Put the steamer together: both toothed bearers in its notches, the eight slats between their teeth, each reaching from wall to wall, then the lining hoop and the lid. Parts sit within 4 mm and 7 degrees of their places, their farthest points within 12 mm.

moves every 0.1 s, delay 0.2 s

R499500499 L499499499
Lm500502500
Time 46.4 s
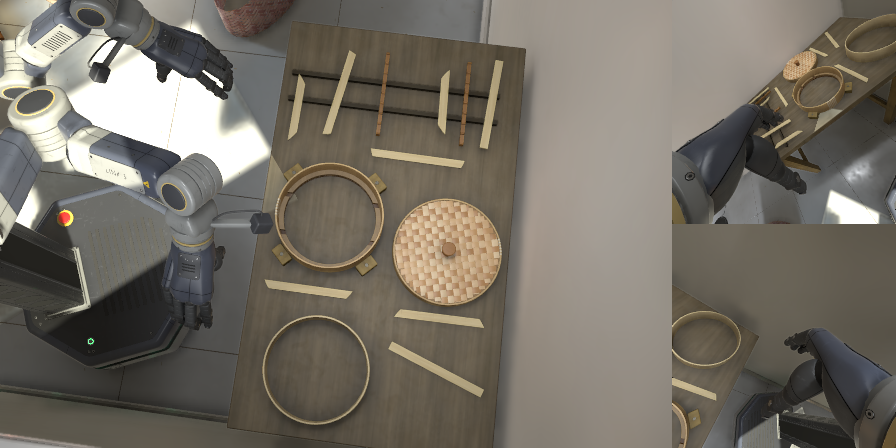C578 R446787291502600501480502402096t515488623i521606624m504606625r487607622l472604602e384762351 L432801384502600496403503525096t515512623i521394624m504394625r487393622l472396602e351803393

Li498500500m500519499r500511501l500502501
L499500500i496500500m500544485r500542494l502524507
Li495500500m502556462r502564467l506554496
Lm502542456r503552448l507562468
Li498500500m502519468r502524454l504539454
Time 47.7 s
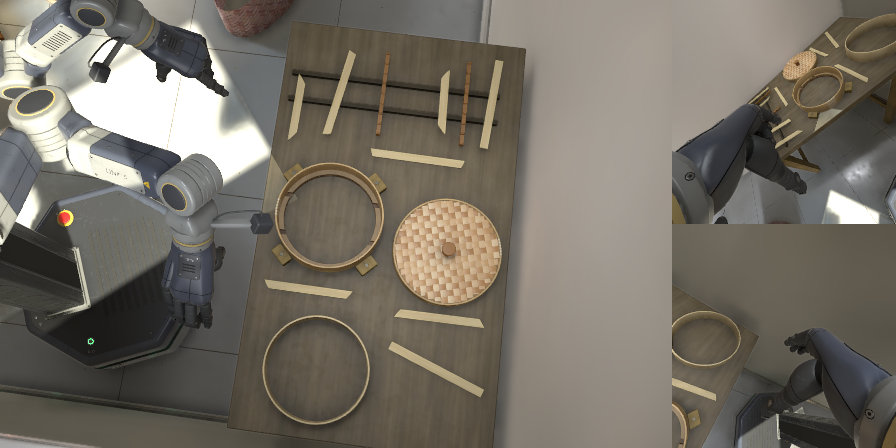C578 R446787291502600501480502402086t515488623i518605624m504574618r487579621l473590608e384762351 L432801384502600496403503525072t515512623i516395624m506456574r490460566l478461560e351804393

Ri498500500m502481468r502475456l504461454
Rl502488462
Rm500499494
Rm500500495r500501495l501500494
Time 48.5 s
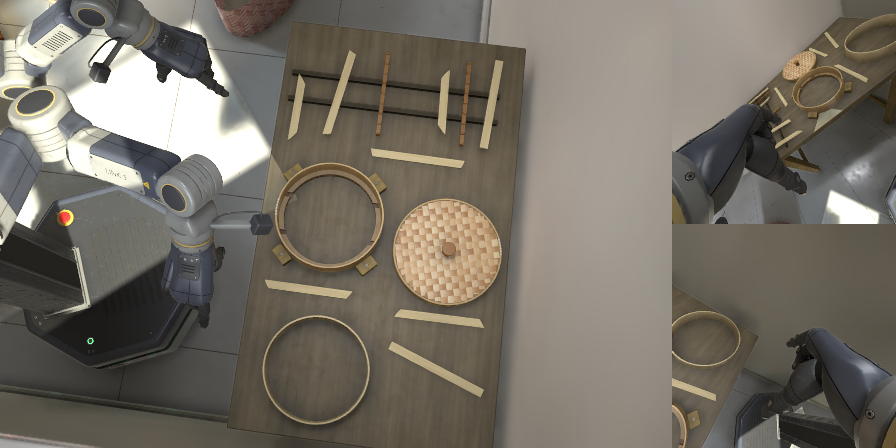C578 R445787290502600501479502402072t515488623i516605624m506544574r490540567l479539560e384762352 L432801384502600496404503527072t515512623i516395624m506456574r490460566l478461560e352804394

B508529460
B510535451
B512540443
B514544437
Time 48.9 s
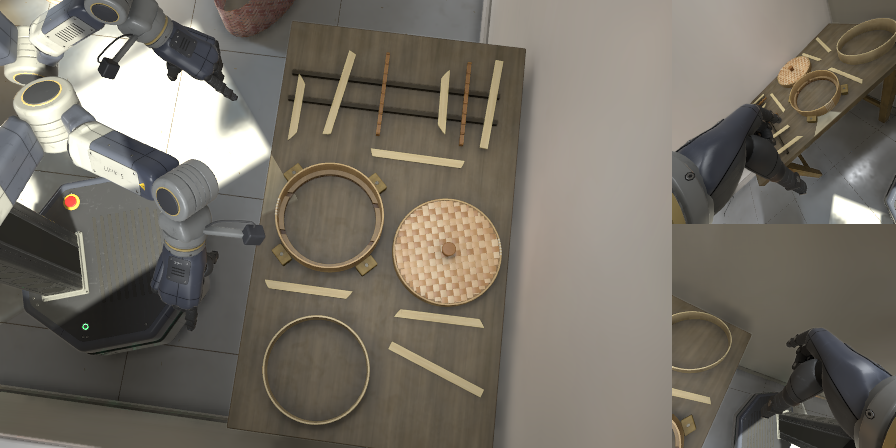C578 R440787290502600501468502405072t515488623i516605624m506544574r490540567l478539560e387762358 L438801384502600496407503538072t515512623i516395624m506456574r490460566l478461560e359803403

B516548431
B517551427
B517553423
B517554422
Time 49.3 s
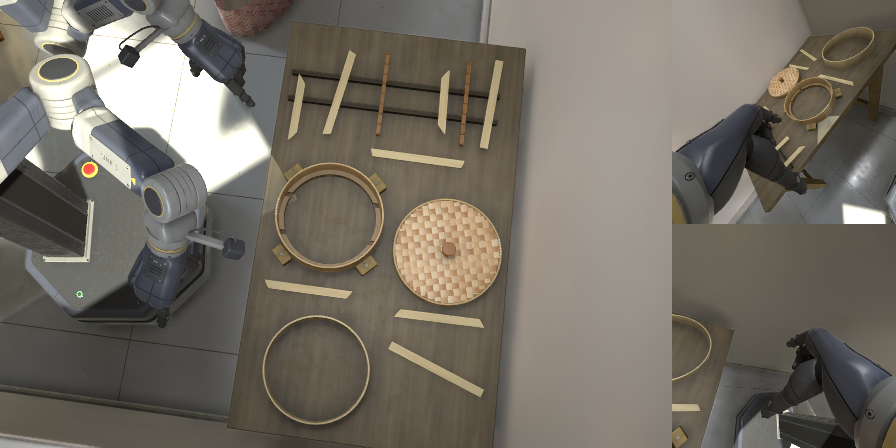C578 R430787290502600501449502414072t515488623i516605624m506544574r490540567l478539560e393762367 L448801382501600495417503556072t515512623i516395624m506456574r490460566l478461560e375803417

B518554421
B518554422
B517552425
B516550428
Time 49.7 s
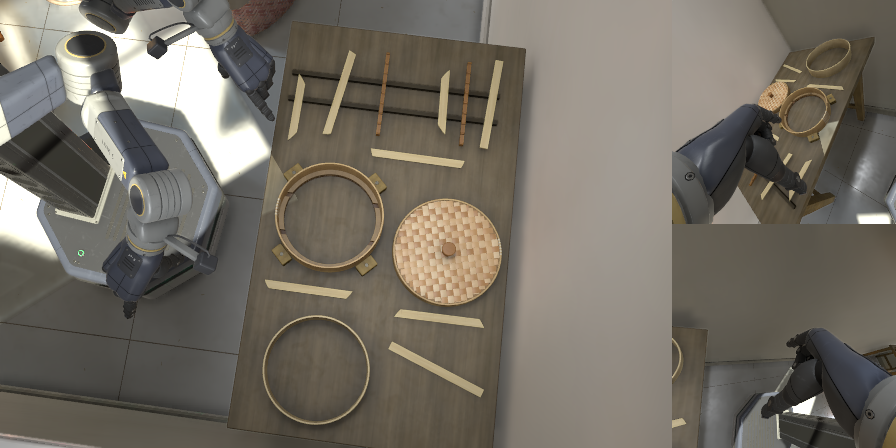C578 R420787292502600500430502429072t515488623i516605624m506544574r490540567l478539560e401762376 L459801378500600495433503574072t515512623i516395624m506456574r490460566l478461560e396803429

B515547433
B513542439
B511537446
B509532454
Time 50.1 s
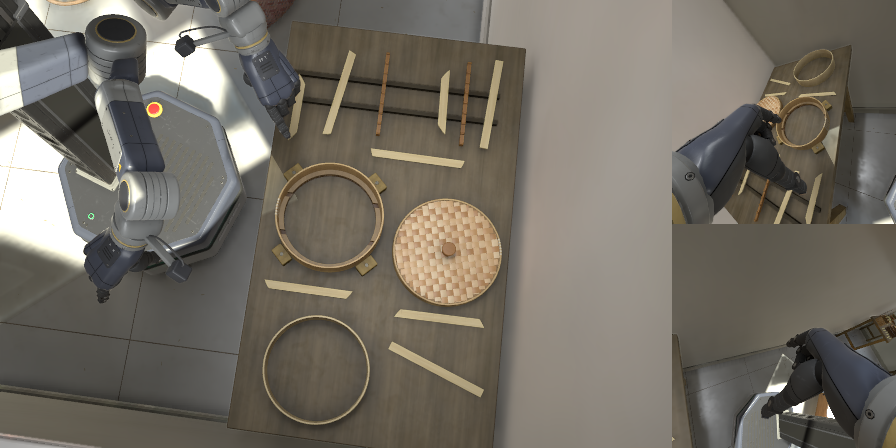C578 R412787297502600499416501445072t515488623i516605624m506544574r490540567l478539560e411762382 L468801372498600495450503587072t515512623i516395624m506456574r490460566l478461560e417803435

B507526463
B506519473
B504512483
B501505493
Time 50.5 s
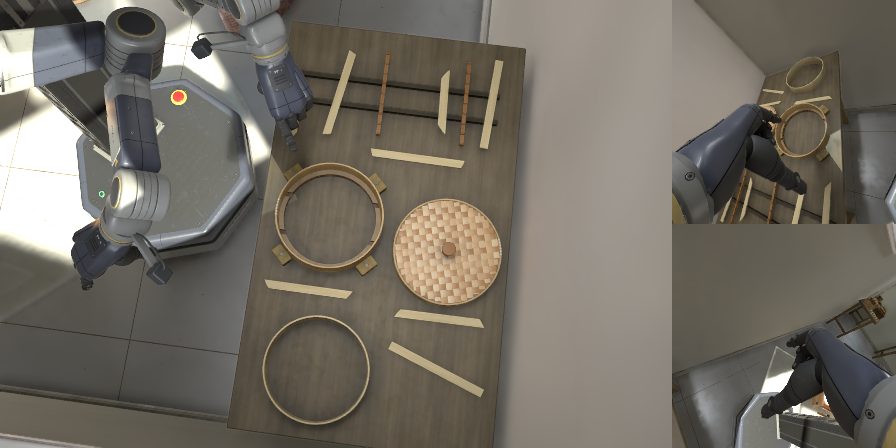C578 R407787299502600499411502455072t515488623i516605624m506544574r490540567l478539560e416762384 L472801368498600495461503592072t515512623i516395624m506456574r490460566l478461560e429803436

hold
hold
hold
hold
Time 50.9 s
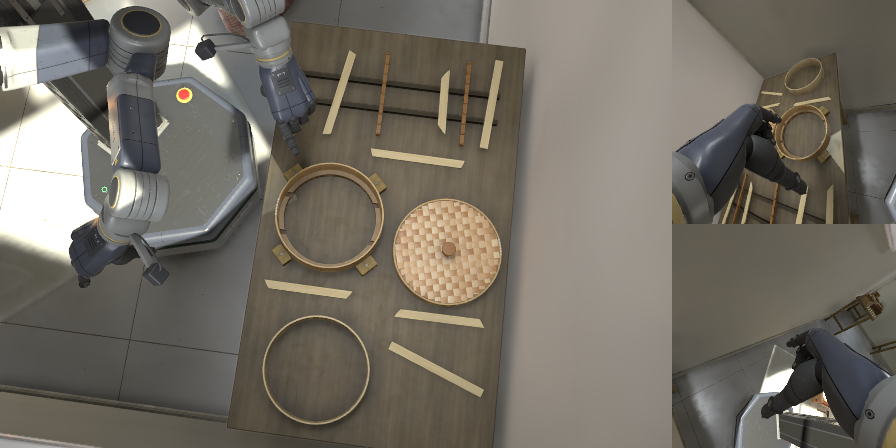C578 R406787299502600499410502457072t515488623i516605624m506544574r490540567l478539560e417762385 L472801367498600496462503592072t515512623i516395624m506456574r490460566l478461560e430804436

hold
hold
R498501501
R498502500
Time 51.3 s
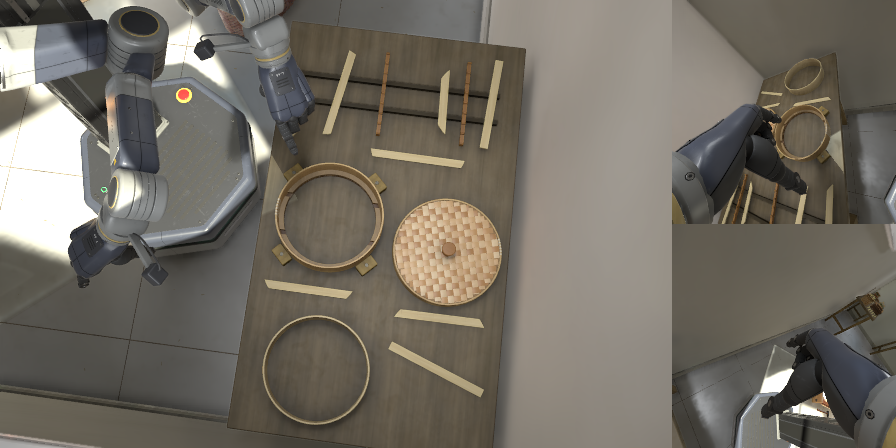C578 R407787299502600499410502456072t515488623i516605624m506544574r490540567l478539560e417762385 L472801367498600496462503592072t515512623i516395624m506456574r490460566l478461560e430804436

R498504500e501504499 Le504504497
R499506500e501507499 L498499500
R499507500e501508499 Le507506494
R499507500e501508499 Le507506494
